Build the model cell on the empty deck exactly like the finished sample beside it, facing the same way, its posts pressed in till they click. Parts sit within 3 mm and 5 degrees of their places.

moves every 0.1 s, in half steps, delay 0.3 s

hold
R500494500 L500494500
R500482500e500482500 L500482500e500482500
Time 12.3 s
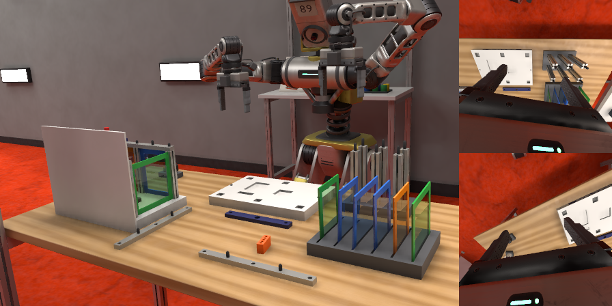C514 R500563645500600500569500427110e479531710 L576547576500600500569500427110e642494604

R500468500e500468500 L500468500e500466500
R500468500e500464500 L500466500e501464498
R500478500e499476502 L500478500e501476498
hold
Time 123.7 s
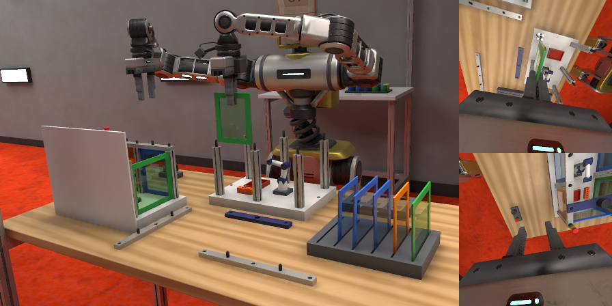C514 R430545624500600500444500417039e437522688 L499547567500600501556500583002e570505562

L500510500
L500510500
L500512500
L500512500
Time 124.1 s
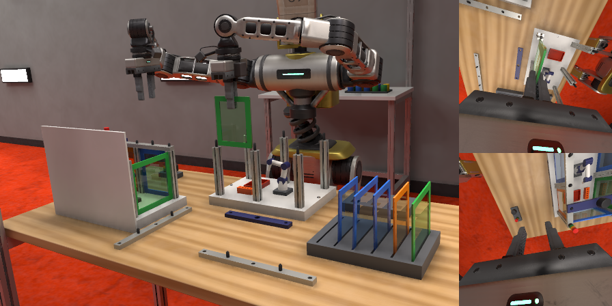C514 R430545624500600500444500417039e437522688 L499550567500600500556500583002e570506561

L500510500
L500506500
hold
L500500500
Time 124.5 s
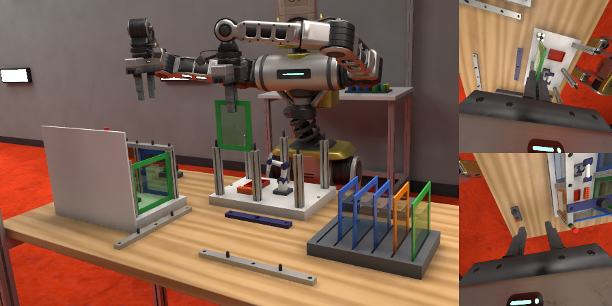C514 R430545624500600500444500417039e437522688 L499552567500600501556500583002e570508560

hold
L500500500
L500514500
L500534500
L500552500
L500564500
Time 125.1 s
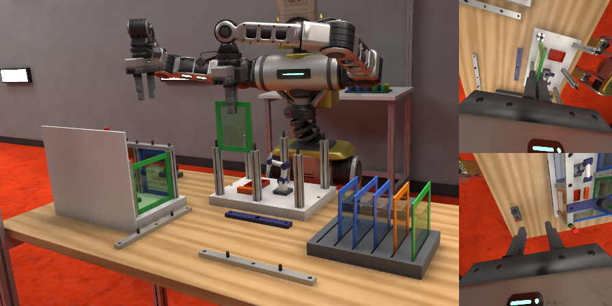C514 R430545624500600500444500417039e437522688 L499554567500600500556500583002e570508560

L500570500
L500568500
L501568498
L500566500
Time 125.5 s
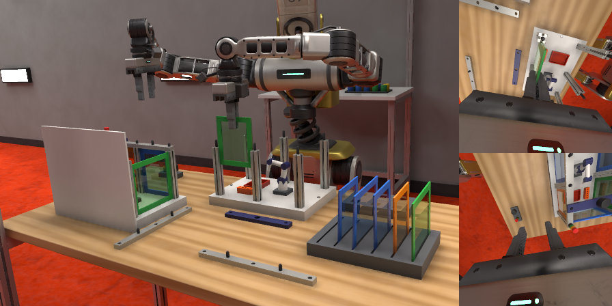C514 R430545624500600500444500417039e437522688 L499567567500600500556500583002e570515558

L500556500
L498542499
L498530499
L501524498
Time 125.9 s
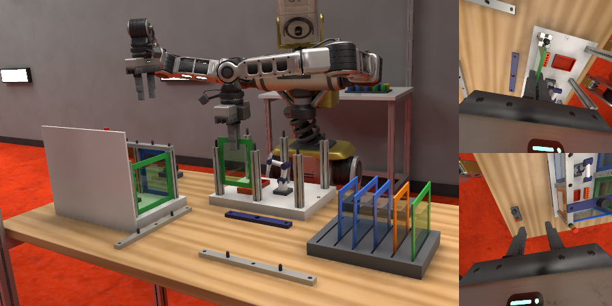C514 R430545624500600500444500417039e437522688 L499582567500600501556500583002e570522556

L501516498
hold
hold
L501504498500498500515
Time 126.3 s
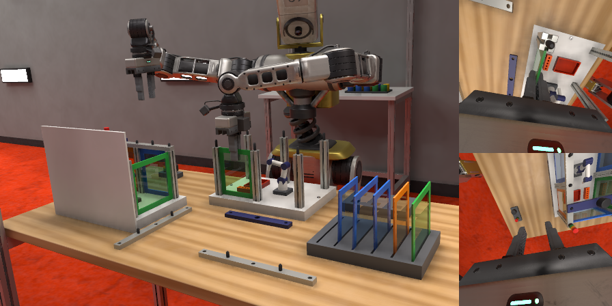C514 R430545624500600500444500417039e437522688 L499587567500600501556500583002e570524556

L501504498500498500514
L500500500500500500500
L499484502
L499464502
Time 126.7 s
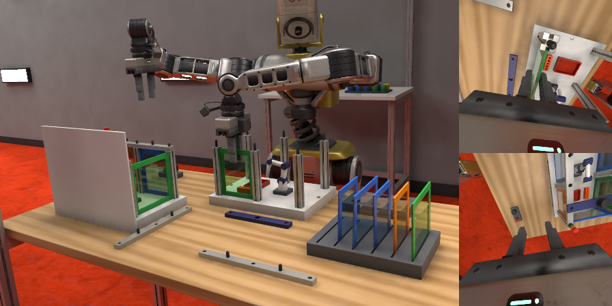C514 R430545624500600500444500417039e437522688 L499587567500600500555500584017e570525556

L501442498e503464505
L504426495500498500500
L511434487500492500500
L521454475500484500504
